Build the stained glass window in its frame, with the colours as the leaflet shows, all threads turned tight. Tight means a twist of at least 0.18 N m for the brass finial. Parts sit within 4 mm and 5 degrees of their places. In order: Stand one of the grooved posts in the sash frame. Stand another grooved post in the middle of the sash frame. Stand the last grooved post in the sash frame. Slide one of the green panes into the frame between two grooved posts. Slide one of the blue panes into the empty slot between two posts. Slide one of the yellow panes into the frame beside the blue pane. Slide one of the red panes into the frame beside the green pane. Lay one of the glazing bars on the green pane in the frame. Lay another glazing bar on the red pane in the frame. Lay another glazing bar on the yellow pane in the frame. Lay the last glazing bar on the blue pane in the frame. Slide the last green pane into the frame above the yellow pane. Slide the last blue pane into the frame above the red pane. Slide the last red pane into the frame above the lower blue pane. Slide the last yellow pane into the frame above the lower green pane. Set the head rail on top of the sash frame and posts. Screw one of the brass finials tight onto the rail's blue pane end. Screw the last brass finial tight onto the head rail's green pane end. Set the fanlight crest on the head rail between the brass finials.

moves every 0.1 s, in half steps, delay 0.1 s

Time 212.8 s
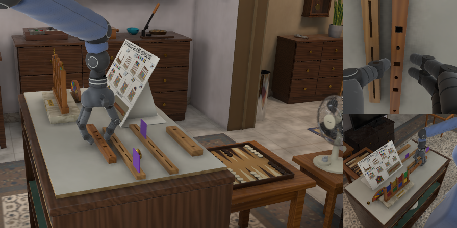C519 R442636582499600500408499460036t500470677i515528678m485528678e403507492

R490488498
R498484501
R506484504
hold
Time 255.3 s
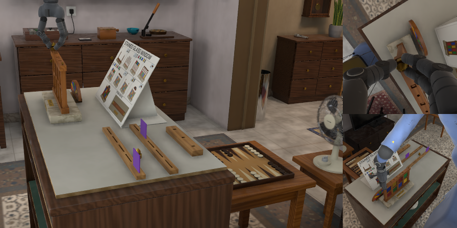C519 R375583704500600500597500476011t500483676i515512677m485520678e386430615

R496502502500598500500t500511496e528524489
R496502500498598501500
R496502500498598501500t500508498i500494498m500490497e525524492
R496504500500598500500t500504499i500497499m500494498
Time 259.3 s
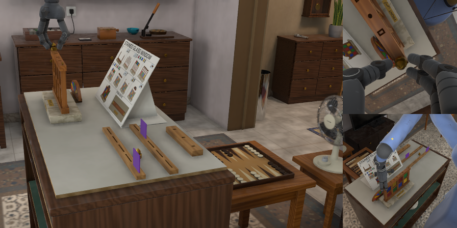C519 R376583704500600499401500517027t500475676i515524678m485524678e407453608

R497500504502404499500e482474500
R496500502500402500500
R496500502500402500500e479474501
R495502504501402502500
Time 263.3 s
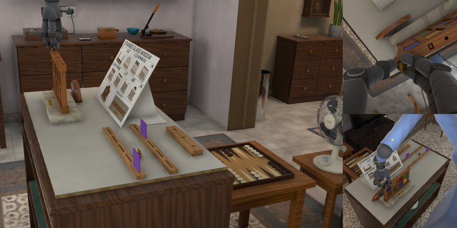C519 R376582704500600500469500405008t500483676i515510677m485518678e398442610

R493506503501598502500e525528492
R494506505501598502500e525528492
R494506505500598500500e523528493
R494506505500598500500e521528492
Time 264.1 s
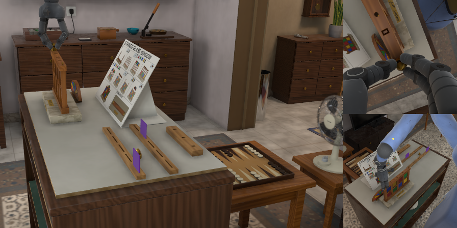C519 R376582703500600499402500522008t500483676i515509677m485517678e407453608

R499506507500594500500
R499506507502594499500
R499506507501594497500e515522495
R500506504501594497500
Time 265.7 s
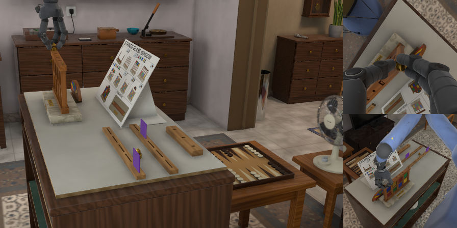C519 R374583704499600500552501585010t500480676i515503672m485522678e416466607

Rt500497501i500528507m500502501
R503502501i500523506m500498501
Ri500503501m500497500
Ri500494500
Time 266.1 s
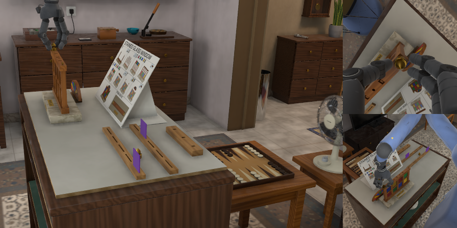C519 R375583703499600500553501585031t500474677i515530679m485526678e416466607

R495500503499498498500
R496500502499482498500
R498502501500462500500
R498502501500436500500e493484495
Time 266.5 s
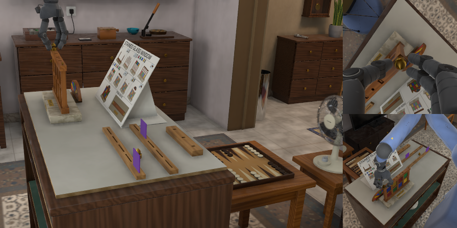C519 R375583704500600499548501588028t500474677i515525679m485524678e415466608

R498502501500416500500
R498500501500408500500e488476494
R498502501500408500500
R499500503500408500500e487476495
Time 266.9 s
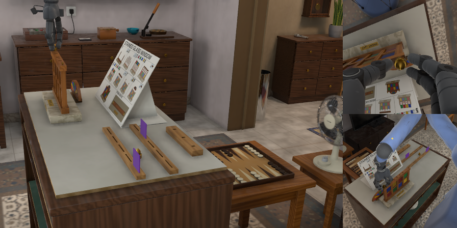C519 R375583703500600499492501600027t500474677i515524679m485524678e413462607

R499502503500406500500
R499500503500406500500e486476498
R499500503500406500500
R499502503500406500500e486474498
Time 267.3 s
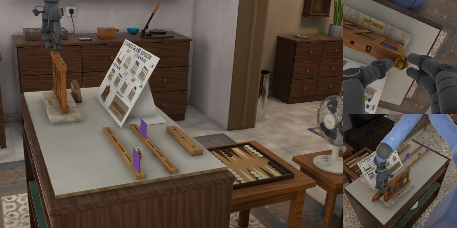C519 R376583704500600500429500570027t500474677i515524679m485524678e410457608

R497502504500408500500
R496500502500408500500e482474500
R496502502500408500500
R497500504500424500500
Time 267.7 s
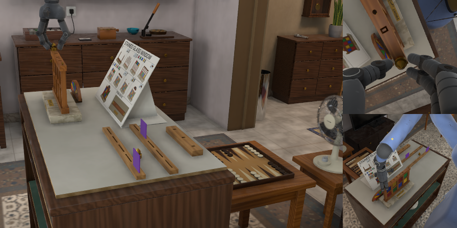C519 R376583704500600499400500507027t500474677i515524679m485524678e407452608

R497500504500446500500e489484501
R496506502500470500500
R496510502
R498510501
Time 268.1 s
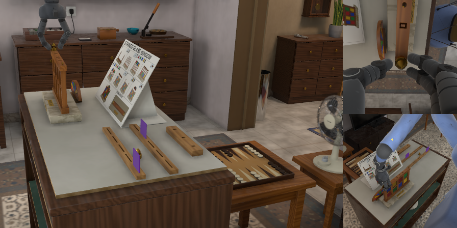C519 R376583704500600499407499464027t500474677i515524679m485524678e404449609

hold
hold
Rt500504500i500496500m500497500
Rt500505500i500494500m500495500
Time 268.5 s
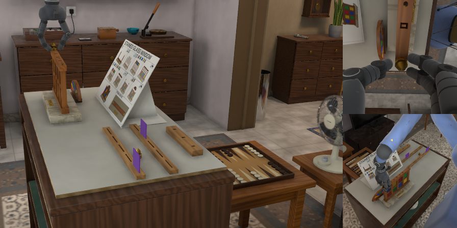C519 R376584704500600499407499464027t500475677i515524679m485524678e405450610

Rt500505500i500494500
Rt500505500i500494499m500495500
Rt500501500i500499499m500495500
Rm500495500
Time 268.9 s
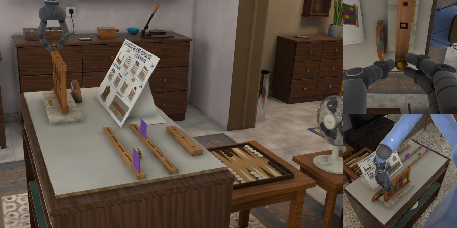C519 R376584704500600499407499464017t500479677i515520679m485518678e405450610

Rm500499500
Rt500507498i500494499m500497499
Rt500512496i500490497m500493497
Rt500516494i500487496m500490496
Rm500489496
hold
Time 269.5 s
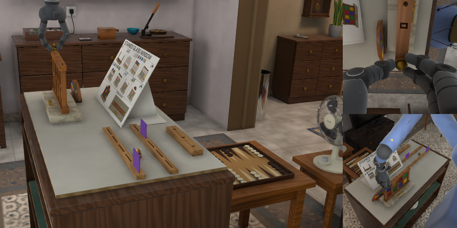C519 R376584704499600499407499464015t500481677i515519678m485518678e405450610

Rm500488495
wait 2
Rt500517493i500486495m500486495
Rt500525488i500480492m500480491
R496500502500512500500t500526488i500479492m500479491
R498500501500526500500
R496500502501532497500
R496500502501534497500t500526488i500481492m500477490
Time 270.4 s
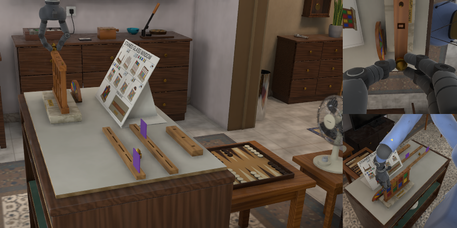C519 R376584704499600499404499473014t500481677i515517678m485518679e406451609

R496500502499534498500e503504496
R497500504499534498500
R497500504501536497500i500484493m500474488
R496500502502534499500i500483493m500478490
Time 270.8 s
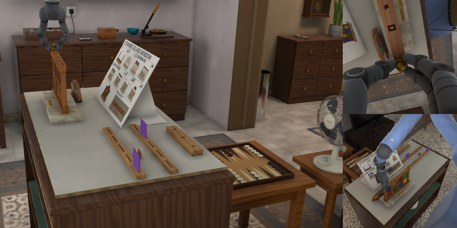C519 R376584704499600499400499497012t500482677i515516678m485517678e407452609

R495500503500520500500
R495500503499508498500
hold
hold
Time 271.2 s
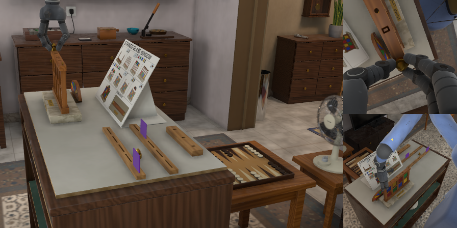C519 R376584704500600499401500512012t500482677i515516678m485516678e408454609

Rt500519492i500486495m500485494
Rt500507497i500495498m500495498
Rt500499500i500501500m500501500
Rt500498500i500502500m500502500
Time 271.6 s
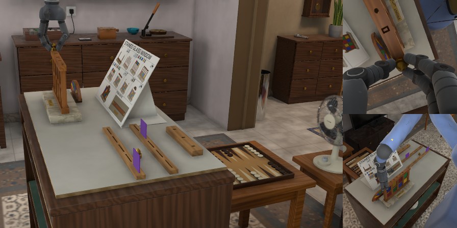C519 R376584704500600499401500512013t500481677i515517678m485516678e408454609

Rt500497500i500503500m500504500
Rt500497500i500504500m500505500
Rt500494499i500507499m500507500
hold
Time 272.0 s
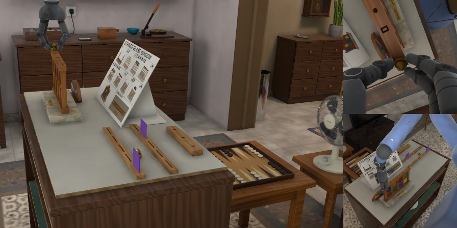C519 R376584704500600499401500513022t500477677i515521678m485520678e408454609

Rt500498500i500503500
hold
hold
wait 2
R496502502500486500500t500502500i500498500m500499500e496492497
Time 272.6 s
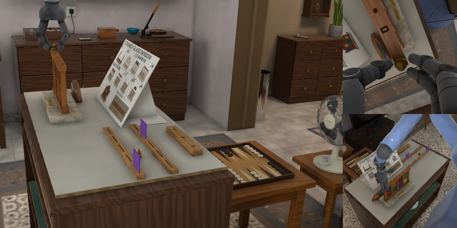C519 R376584704500600500401500513029t500474677i515525678m485525678e408454609

R496502502500470500500t500505498i500496499m500497499
R496500502500454500500t500501500i500499500m500499500
R496500502500444500500t500499500e488484499
R499502503500450500500
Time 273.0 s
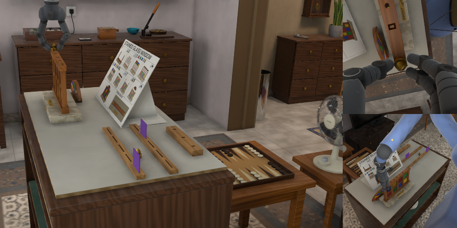C519 R376584704500600500401500486024t500476676i515523678m485523678e407452609

R497500504500462500500
R496500502500480500500
R498502501
hold
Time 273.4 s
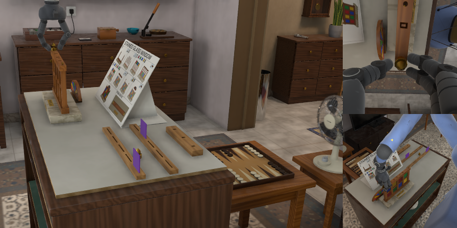C519 R376584704500600499407499463026t500475676i515524678m485524678e405450610

Rt500504500i500496500m500496500
Ri500495500
Rt500504500i500495500m500496500
Rt500504500i500499500m500496500
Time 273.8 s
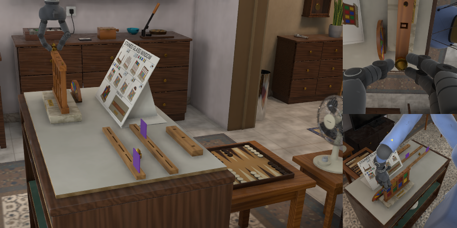C519 R376584704500600500407499464020t500478676i515521678m485520678e405450609

Rt500499500m500496500
Rt500499500m500496500
Rm500499500
Rt500510497i500492498m500494498
Rt500520492i500485494m500487494
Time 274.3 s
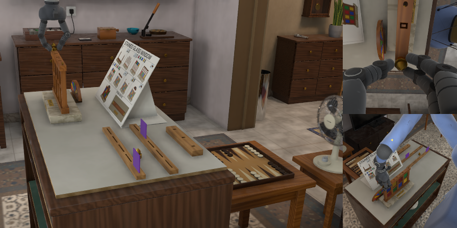C519 R376584704500600499407499464018t500478677i515521678m485517678e405450609

Rt500526488i500480491m500480491
Ri500481492
Rm500479491
hold
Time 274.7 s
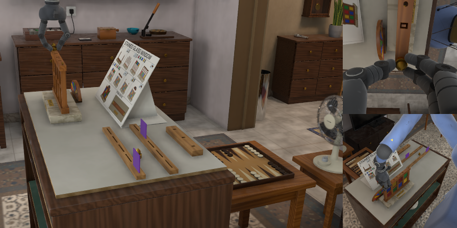C519 R376584704499600499407499464014t500481676i515518677m485517678e405450609

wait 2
R496500502499502498500
R496500502499514498500
R498500501501526497500
R498500501502532499500e504502494
R496500502500534500500
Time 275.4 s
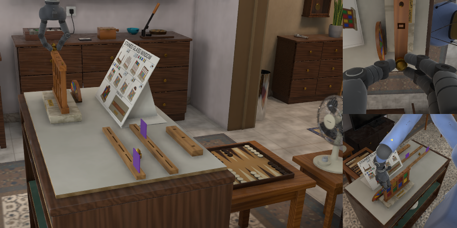C519 R376584704499600499404499472014t500481676i515518677m485518678e406451609

R497500504499536498500i500484494m500476490
R495500504501536497500
R495500504501534497500
R496500502499532498500
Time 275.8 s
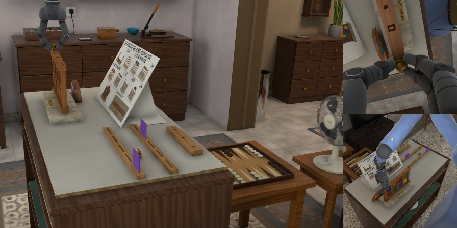C519 R376584704499600500400499498012t500482676i515516677m485517678e407453608

R496500502499520498500
Rm500481491
hold
hold
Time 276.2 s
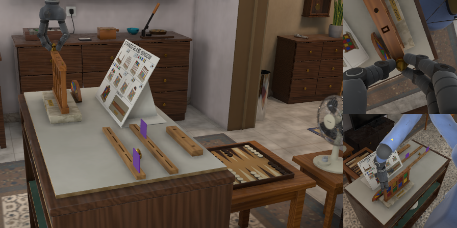C519 R376584704500600499401500511011t500482676i515516677m485515677e408454609

R496500502500504500500t500512495i500492497m500491496
Rt500501500i500499500m500500501
Rt500499500i500501500m500501500
Rt500498500i500503500m500502500
Rt500497499i500503499m500503499
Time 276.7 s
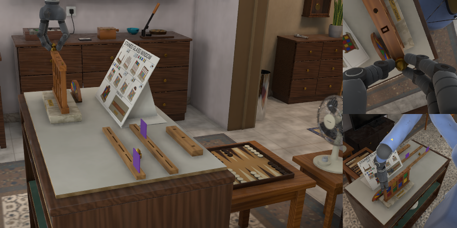C519 R376584704499600499401499513015t500480676i515518678m485516678e408454609

Rt500495500i500505500m500508500
Rt500494500i500506500m500509500
Rt500497501m500506501
Ri500502500m500502500
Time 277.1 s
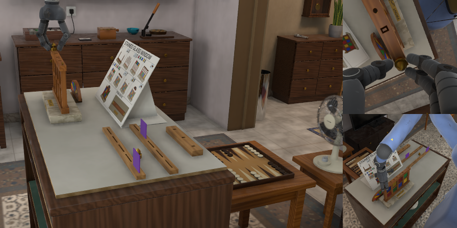C519 R376584704499600499401500513026t500474676i515523678m485523678e408454609

hold
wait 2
R496486502
R498466501500498500500t500496500i500503500m500504500e486474485
R509446491500492500500e482462467
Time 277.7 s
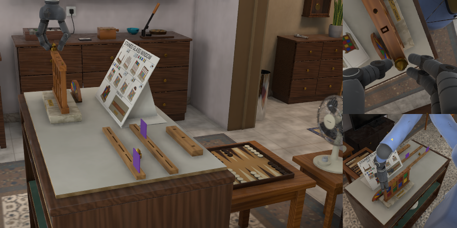C519 R376583704499600499401499513029t500474677i515525678m485525678e408453608

R526436481499484498500t500497500e482458449
R546436467501474497500e484460434
R558446454500466500500e488466424
R561470442500464500500e493478421
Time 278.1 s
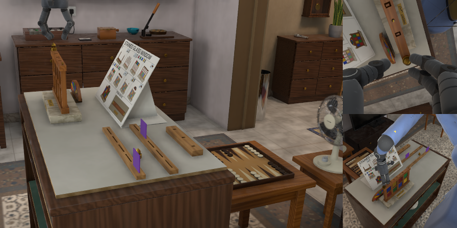C519 R382570700500600500400500501036t500470677i515528678m485528678e404445598

R558498432499462498500e501492424
R555520425499462498500e508504425
R552534419497462499500e511512426
R551540418497462499500e511516426
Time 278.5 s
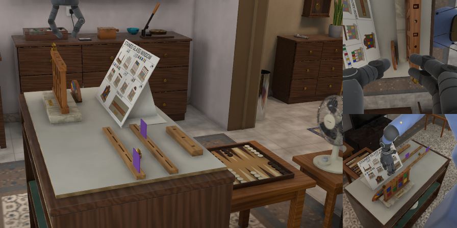C519 R396568685500600501404500472036t500470677i515528678m485529678e404443581

R551540418499464498500e508516425
R551538418499464498500e506516426
R549538418500462500500e505518427
R551540418499462498500
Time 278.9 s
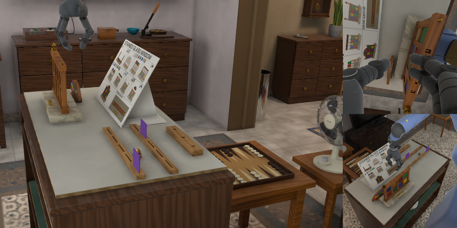C519 R408576666500600500416500446036t500470677i515528678m485529678e406447564

R551540418497462499500
R551538418497462499500e516554419
R551538418499462498500e517564412
R552540415499462498500e517572410
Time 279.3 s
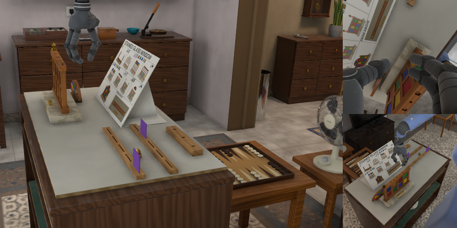C519 R420584648500600500435500424036t500470677i515528678m485529678e409454548

R551538418499462498500e507560419
R551540418499464498500e497542428
R551538418499464498500e497550428
R551538418499462498500e497562426
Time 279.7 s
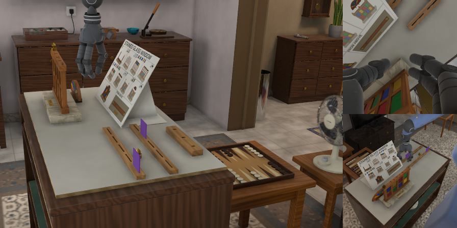C519 R432593629500600501459500409036t500470677i515528678m485529678e410467529

R553540417499462498500e491554431
R551540418497462499500e486536444
R552536419499462498500e483524451
R552536419498462496500e486542444
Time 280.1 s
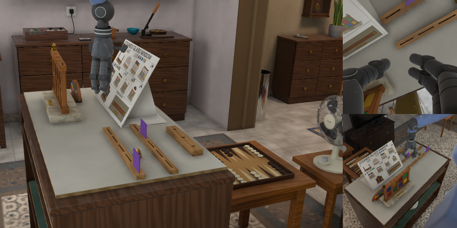C519 R444602611499600500487500401036t500470677i515528678m485529678e408478515

R551536418498462496500e489560441
R551540418499464498500e486550449
R551540418499464498500e484532459
R552538419499462498500e487542460
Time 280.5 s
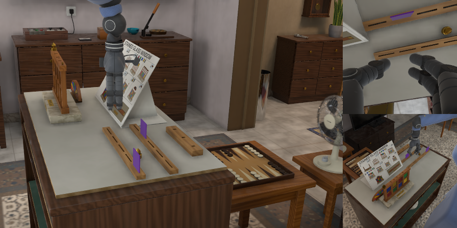C519 R456610592500600500516500401036t500470677i515528678m485529678e405488503

R552536419499462498500e487550460
R551538418499462498500e490540469
R549538418499462498500e489522477
R545534427499466498500
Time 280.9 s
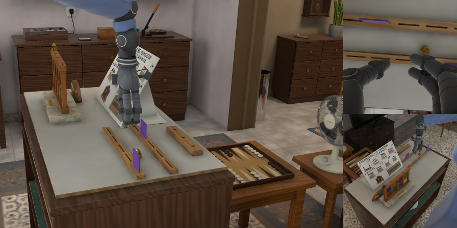C519 R469619574500600500544501410036t500470677i515528678m485529678e402497495

R538532440499474498500
R523530465499484498500e499526489
R508530485499492498500e502534490
R500518496e501526493
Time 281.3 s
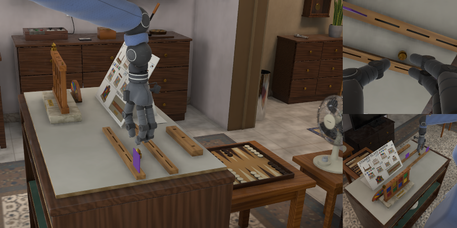C519 R477626561499600501561501421036t500470677i515528678m485529678e401501492

hold
hold
hold
hold
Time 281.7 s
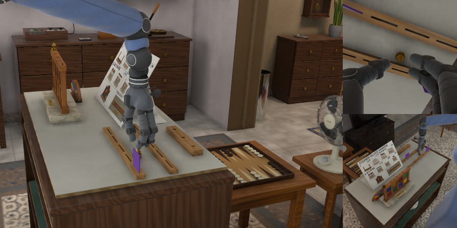C519 R477628560500600500562500421036t500470677i515528678m485529678e401504491

hold
R499514503
R497526504
R497536504
